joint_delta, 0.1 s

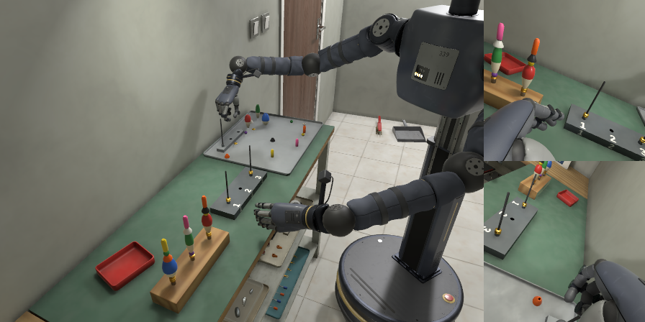R joints 30 55 -9 65 84 -73 -44, 559 -505 139, -1 12 -99, 88 47 5, 12, tips 18 28 107, 18 66 108, 7 43 74, -10 40 66, -21 39 60. L joints 55 15 -57 40 121 -50 -19, 665 14 111, -30 -79 -54, -92 38 -4, 96, tips 15 12 123, 21 -106 124, 4 -106 125, -12 -107 122, -28 -104 102. Torso joints 803. Base. Camera 1077 660 755, -36 -76 -54, -89 46 -5

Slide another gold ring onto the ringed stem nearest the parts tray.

R492505509438520487388499t500500500i500501500m500500499l500500500 L501499500497500499499500 B500500500
